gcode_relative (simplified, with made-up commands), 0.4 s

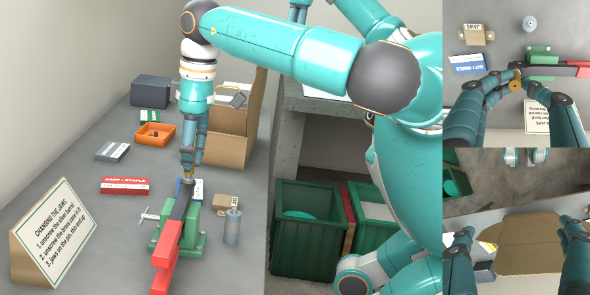R 364 -76 279, 0 0 -100, 0 100 0, 126, tips 0 -75 146, 12 74 147, -12 74 147. L 474 410 134, 1 0 -100, -11 99 0, 7, tips 0 13 145, 12 -12 146, -12 -10 146. Base. Camera 261 1222 480, 18 -92 -35, -97 -23 10

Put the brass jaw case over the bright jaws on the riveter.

T2 G91 G1 X1.6 Y0.0 Z0.0 A-0.1 B0.3 C-45.7 S0.0
